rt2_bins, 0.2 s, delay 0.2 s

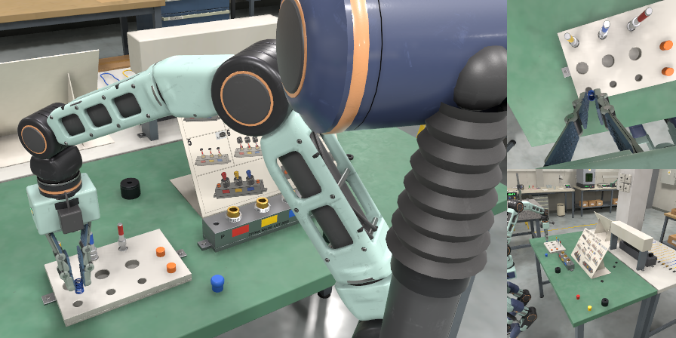R 470 308 80, 1 1 -100, 0 -100 -1, 14. Base. Camera -265 410 695, 73 -46 -50, -52 -85 2

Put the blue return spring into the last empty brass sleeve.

0 132 91 133 128 128 128 255 128 128 128
